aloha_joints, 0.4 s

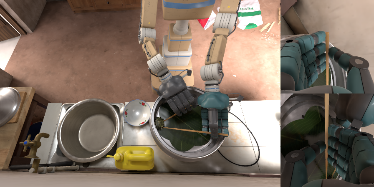R joints 47 13 73 42 -71 -2, 782 -90 405, 59 54 -61, 71 1 70, 1, tips 0 -16 180, 43 11 183, 14 11 183, -14 11 183, -43 11 183. L joints 72 -5 30 -28 -41 -164, 913 19 440, 90 5 -44, 42 -42 80, 2, tips 0 15 180, 43 -13 183, 14 -13 183, -14 -13 183, -43 -13 183. Torso joints 533. Camera 1050 -267 1137, -43 -7 -90, -1 100 -7
[1.251, -0.096, 0.529, -0.497, -0.711, -2.868, 0.01, 0.000, 0.015, 0.180, 0.043, -0.013, 0.183, 0.014, -0.013, 0.183, -0.014, -0.013, 0.183, -0.043, -0.013, 0.183, 0.826, 0.228, 1.266, 0.739, -1.235, -0.028, 0.01, 0.000, -0.016, 0.180, 0.043, 0.011, 0.183, 0.014, 0.011, 0.183, -0.014, 0.011, 0.183, -0.043, 0.011, 0.183, 0.533]

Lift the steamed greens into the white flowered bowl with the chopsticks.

[1.245, -0.099, 0.527, -0.510, -0.697, -2.848, 0.00, 0.000, 0.000, 0.174, 0.043, -0.015, 0.185, 0.014, -0.001, 0.177, -0.014, -0.001, 0.177, -0.043, -0.001, 0.177, 0.844, 0.235, 1.241, 0.751, -1.257, -0.034, 0.00, 0.000, 0.000, 0.173, 0.043, 0.002, 0.179, 0.014, 0.002, 0.179, -0.014, 0.002, 0.179, -0.043, 0.002, 0.179, 0.533]
